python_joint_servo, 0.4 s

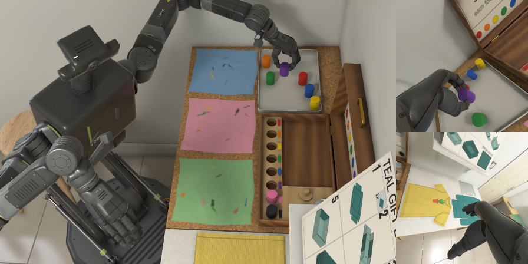R joints 135 56 -81 104 -89 98 -132, 476 -255 362, 0 0 -100, 100 0 0, 96, tips 15 -12 123, 21 106 124, 4 106 125, -13 107 122, -28 104 102. L joints 73 113 -68 102 85 -50 23, 361 636 115, 0 0 -100, -89 -46 0, 25, tips 16 -27 124, 24 -67 125, 5 -66 125, -10 -42 56, -22 -41 51. Torso joints 169. Base. Camera 1087 -566 1433, -46 45 -77, 77 64 -8
right.servo_j([2.362, 0.973, -1.405, 1.820, -1.557, 1.707, -2.295])
right.gripper.move(0.096)
right.move_thumb(0.015, -0.012, 0.123)
right.move_index(0.021, 0.106, 0.124)
right.move_middle(0.004, 0.106, 0.125)
right.move_ring(-0.013, 0.107, 0.122)
right.move_little(-0.028, 0.104, 0.102)
left.servo_j([1.279, 1.970, -1.185, 1.779, 1.492, -0.875, 0.407])
left.gripper.move(0.025)
left.move_thumb(0.016, -0.027, 0.124)
left.move_index(0.024, -0.067, 0.125)
left.move_middle(0.005, -0.066, 0.125)
left.move_ring(-0.010, -0.042, 0.056)
left.move_little(-0.022, -0.041, 0.051)
torso.move(0.169)
base.move(0.000, 0.000, 0.000)

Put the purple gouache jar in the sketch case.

right.servo_j([2.363, 0.973, -1.404, 1.819, -1.556, 1.708, -2.296])
left.servo_j([1.232, 1.823, -1.048, 1.956, 1.300, -1.015, 0.702])
left.gripper.move(0.011)
left.move_thumb(0.018, -0.048, 0.117)
left.move_index(0.022, -0.055, 0.122)
left.move_middle(0.005, -0.057, 0.122)
left.move_little(-0.021, -0.041, 0.051)
